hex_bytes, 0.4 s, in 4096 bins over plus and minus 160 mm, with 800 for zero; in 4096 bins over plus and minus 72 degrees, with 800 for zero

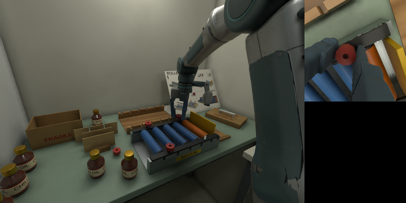R 153 301 604, 0 100 1, 96 0 -28, 28. Base. Camera 377, 1 34 94, 100 -3 0

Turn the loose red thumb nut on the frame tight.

7787C380E7FF7FDD59CD1800800800
